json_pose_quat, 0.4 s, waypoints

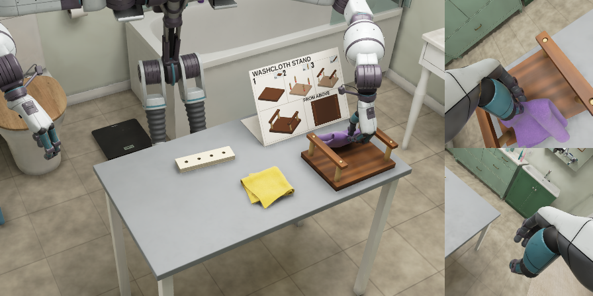R 579 -555 1119, 0 1 -100, 92 39 0, 41, tips 21 28 153, 34 89 154, 9 88 154. L 579 520 914, -44 -8 -90, -88 -18 44, 0, tips 18 -48 153, 33 -64 154, 8 -67 155. Base. Camera 1981 -495 2221, -72 26 -64, 32 95 2
{"right": {"position": [0.579, -0.555, 1.119], "rotation": [0.004, -0.553, -0.833, -0.002], "gripper": 0.041, "thumb": [0.021, 0.028, 0.153], "index": [0.034, 0.089, 0.154], "middle": [0.009, 0.088, 0.154]}, "left": {"position": [0.579, 0.520, 0.914], "rotation": [0.175, 0.754, -0.617, -0.146], "gripper": 0.000, "thumb": [0.018, -0.048, 0.153], "index": [0.033, -0.064, 0.154], "middle": [0.008, -0.067, 0.155]}, "base": [0.000, 0.000, 0.000]}

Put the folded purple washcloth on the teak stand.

{"right": {"position": [0.579, -0.555, 1.118], "rotation": [0.004, -0.553, -0.833, -0.003]}, "left": {"position": [0.634, 0.531, 0.880], "rotation": [0.153, 0.759, -0.620, -0.130], "thumb": [0.025, -0.074, 0.142], "index": [0.030, -0.053, 0.149], "middle": [0.007, -0.054, 0.148]}}
